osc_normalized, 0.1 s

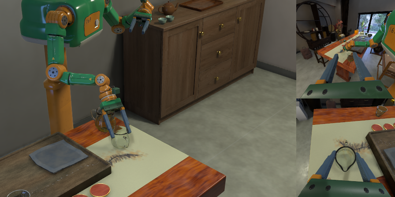R 440 -333 66, 57 -42 -71, -59 -81 0, 62. L 305 106 335, 21 -96 -21, -97 -23 10, 48. Camera 1129 -1631 1002, -36 81 -47, 91 41 1

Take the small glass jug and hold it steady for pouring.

[0.003, 0.006, 0.043, 0.000, 0.000, 0.000, -0.30, 0.000, 0.000, 0.000, 0.000, 0.000, 0.000, -0.20]
